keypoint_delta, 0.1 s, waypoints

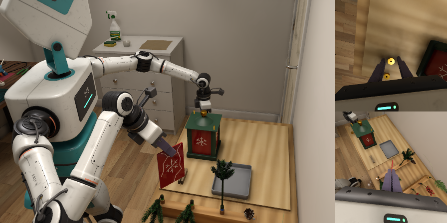R -33 588 772, 45 84 31, 58 -1 -82, 2. L 125 901 1370, 0 100 0, 10 0 -99, 44. Base. Camera 924, -3 50 86, 100 7 0

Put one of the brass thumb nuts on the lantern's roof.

R500500500502499496497499503 L501500500494499540503499460 B500500500
